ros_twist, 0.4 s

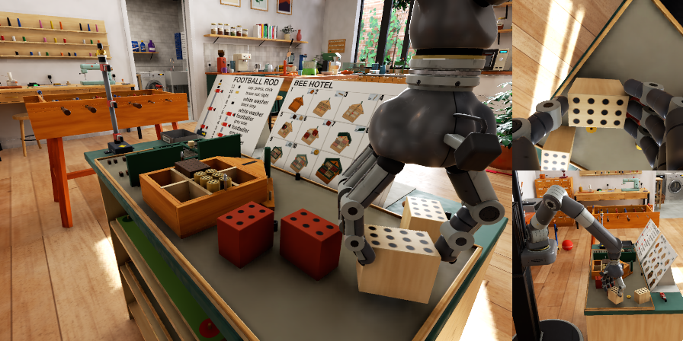R 509 -261 113, -1 1 -100, -50 87 1, 76, tips 0 -50 176, 30 42 178, 0 49 178, -30 49 178. Camera 186 -328 309, 67 65 -36, 69 -72 0

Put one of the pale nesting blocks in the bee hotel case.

twist: {linear: {x: 0.000, y: 0.000, z: 0.006}, angular: {x: 0.00, y: 0.00, z: 0.00}}
gripper: {position: 0.061}
thumb: {thumb_x: 0.000, thumb_y: 0.001, thumb_z: -0.002}
index: {index_x: 0.000, index_y: 0.004, index_z: 0.000}
middle: {middle_x: 0.000, middle_y: 0.001, middle_z: 0.001}
ring: {ring_x: 0.000, ring_y: 0.000, ring_z: -0.002}
